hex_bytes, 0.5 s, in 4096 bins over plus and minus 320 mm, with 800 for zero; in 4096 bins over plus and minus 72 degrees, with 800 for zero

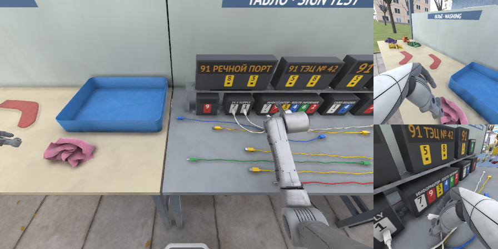R 435 555 583, -30 76 57, 89 0 46, 1, tips 18 38 122, 19 61 124, 7 48 68, -11 47 60. L -558 391 317, 27 77 58, 91 0 -42, 15, tips 16 -29 122, 18 -73 124, 7 -47 80, -11 -43 72. Base. Head 0 46. Camera 1434, 0 72 69, 100 0 0

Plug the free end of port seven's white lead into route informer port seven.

80C83A7E86247F3A35FFF80081B7EC8007E77EE8008008008008008007FF7FD802800800800DC2800800800800800800800800800800800800800800800800800
